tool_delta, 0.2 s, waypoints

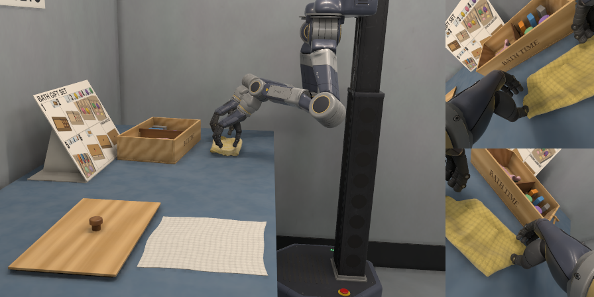R 11 431 1902, -3 100 -4, -98 -3 -19, 36, tips 15 21 125, 21 72 125, 4 72 126, -12 73 121, -28 75 110. L 27 430 1698, 0 100 2, 100 1 -2, 37, tips 15 -21 124, 21 -72 125, 4 -72 125, -13 -72 121, -28 -75 110. Base. Camera 475, 0 26 97, 100 -2 0

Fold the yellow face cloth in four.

R501498507500500499500t500500500i500500500m500500500r500500500l500500500 L500501505500500501501t500500500i500499500m500500500r500500500l500500500 B500500500
